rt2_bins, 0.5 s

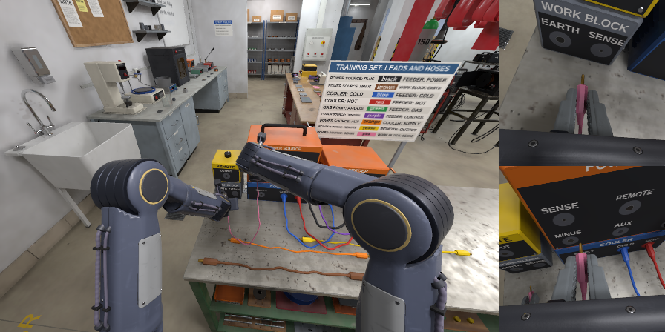R 612 24 264, 70 -8 -71, -11 -99 0, 12. L 607 160 69, 71 3 -71, 14 -99 10, 12. Base. Camera 61 9 690, 80 8 -59, 10 -100 0

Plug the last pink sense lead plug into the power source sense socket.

0 135 140 108 128 127 146 254 137 114 112 131 123 105 254 128 128 128
